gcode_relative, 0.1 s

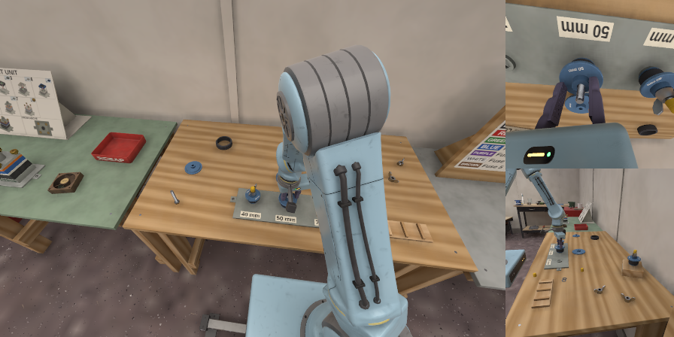R 416 134 60, -1 1 -100, -31 95 1, 36. Base. Camera 17 194 653, 65 8 -76, 12 -99 0

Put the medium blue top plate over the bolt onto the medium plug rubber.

G91 G1 X-0.7 Y1.0 Z4.0
